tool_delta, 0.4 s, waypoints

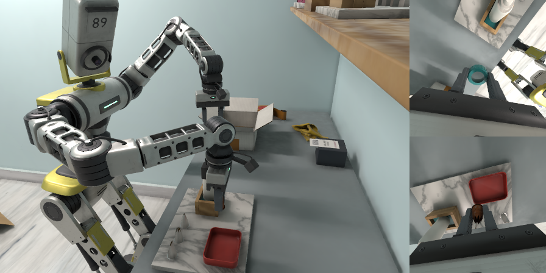R 29 490 658, 0 100 0, -22 0 -98, 24. L 19 393 971, 0 100 0, -100 0 -9, 41. Base. Camera 632, -1 41 91, 100 2 0

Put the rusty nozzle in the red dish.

R516541565500500500490 L500500500500500500460 B500500500
